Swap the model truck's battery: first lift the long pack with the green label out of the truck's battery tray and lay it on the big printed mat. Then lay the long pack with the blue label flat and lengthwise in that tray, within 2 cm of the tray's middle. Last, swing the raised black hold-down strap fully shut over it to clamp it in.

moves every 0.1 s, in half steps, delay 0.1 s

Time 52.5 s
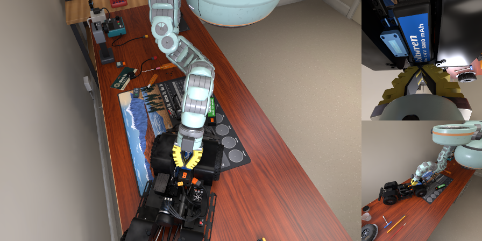C553 R494667339481586452597510479000e507636404

R499532510
hold
hold
hold
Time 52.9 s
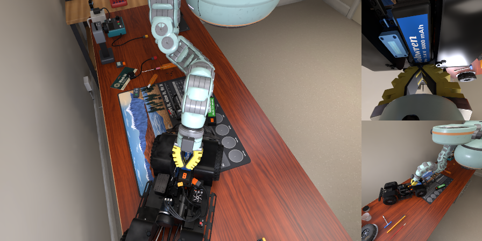C553 R494667339481585451597510479000e507636404

R499514510504500500500
R497498508
R496478504500500498500
R494462502496502498540
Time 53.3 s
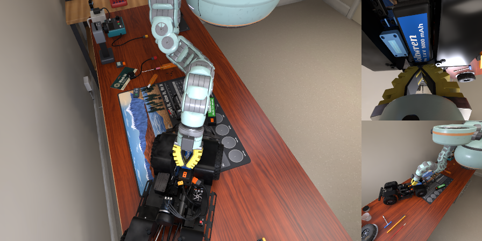C553 R494666340482586452597509479000e507636404

R499452512492500497540
R510448529488500497540
R517446547484500497540
R518448557482500497540
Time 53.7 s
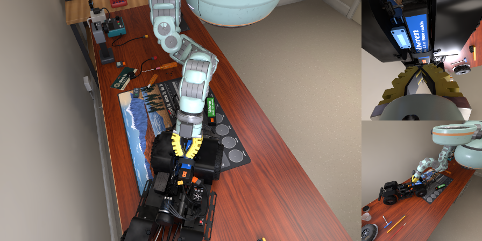C553 R495655344484583446598505479001e511632406

R516458551484500499540
R513468539488502499540
R507482519494502500540
R502492506498500500540
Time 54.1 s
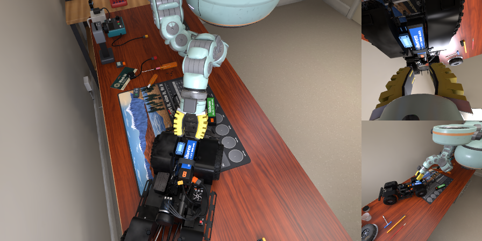C553 R498647354486577438598500479037e519629417

R498498500500500502540
R500500500500500502537
hold
hold
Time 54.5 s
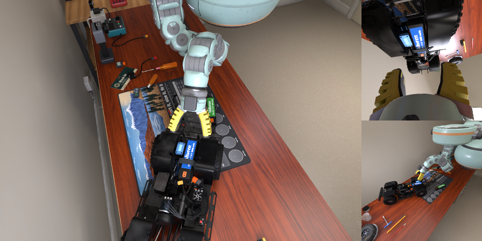C553 R498647354486577438598501479071e520629418

hold
hold
hold
hold
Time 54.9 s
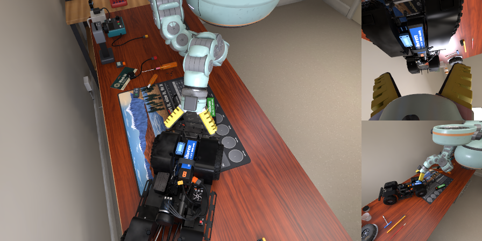C553 R498647354486577438598501479087e520629418

hold
hold
hold
hold
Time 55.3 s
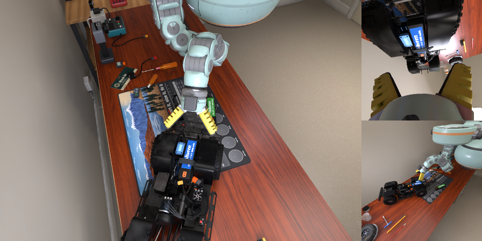C553 R498647354486577438598501479087e520629418

hold
hold
hold
hold
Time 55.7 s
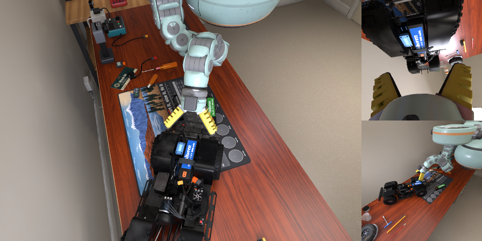C553 R498647354486577438598501479087e520629418

done
